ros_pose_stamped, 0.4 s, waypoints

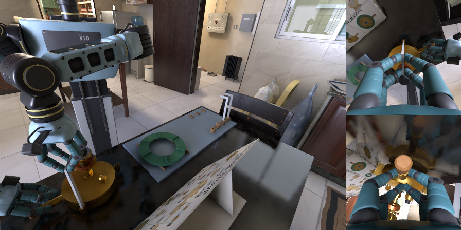R 494 -131 818, -5 78 -63, -88 -33 -34, 15, tips 19 -16 130, 19 14 130, -19 5 130, -19 -5 130. L 538 -36 987, 1 2 -100, -22 -97 -2, 0, tips 18 6 131, 19 -9 131, -19 -8 131, -19 8 130. Base. Camera 892 77 1302, -78 37 -51, 40 92 5
right_pose: {position: {x: 0.4936, y: -0.1313, z: 0.8182}, orientation: {x: -0.780, y: 0.453, z: 0.242, w: 0.358}}
right_gripper: {position: 0.0145}
right_thumb: {thumb_x: 0.0189, thumb_y: -0.0163, thumb_z: 0.1301}
right_index: {index_x: 0.0186, index_y: 0.0144, index_z: 0.1303}
right_middle: {middle_x: -0.0186, middle_y: 0.0053, middle_z: 0.1301}
right_ring: {ring_x: -0.0186, ring_y: -0.0049, ring_z: 0.1303}
left_pose: {position: {x: 0.5379, y: -0.0360, z: 0.9873}, orientation: {x: -0.994, y: 0.112, z: -0.004, w: 0.009}}
left_gripper: {position: 0.0000}
left_thumb: {thumb_x: 0.0185, thumb_y: 0.0062, thumb_z: 0.1308}
left_index: {index_x: 0.0186, index_y: -0.0089, index_z: 0.1308}
left_middle: {middle_x: -0.0186, middle_y: -0.0077, middle_z: 0.1306}
left_ring: {ring_x: -0.0186, ring_y: 0.0077, ring_z: 0.1305}
base: {forward: 0.0000, left: 0.0000, turn_left: 0.000}

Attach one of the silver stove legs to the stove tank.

right_pose: {position: {x: 0.4938, y: -0.1321, z: 0.8182}, orientation: {x: -0.780, y: 0.453, z: 0.242, w: 0.357}}
right_gripper: {position: 0.0000}
right_thumb: {thumb_x: 0.0179, thumb_y: -0.0043, thumb_z: 0.1261}
right_index: {index_x: 0.0196, index_y: -0.0076, index_z: 0.1193}
right_middle: {middle_x: -0.0186, middle_y: -0.0160, middle_z: 0.1179}
right_ring: {ring_x: -0.0186, ring_y: 0.0167, ring_z: 0.1179}
left_pose: {position: {x: 0.5379, y: -0.0364, z: 0.9756}, orientation: {x: -0.994, y: 0.112, z: -0.006, w: 0.008}}
left_thumb: {thumb_x: 0.0184, thumb_y: -0.0088, thumb_z: 0.1231}
left_index: {index_x: 0.0186, index_y: 0.0150, index_z: 0.1169}
left_middle: {middle_x: -0.0186, middle_y: 0.0139, middle_z: 0.1189}
left_ring: {ring_x: -0.0186, ring_y: -0.0105, ring_z: 0.1204}
base: {forward: -0.0001, left: -0.0001, turn_left: 0.000}
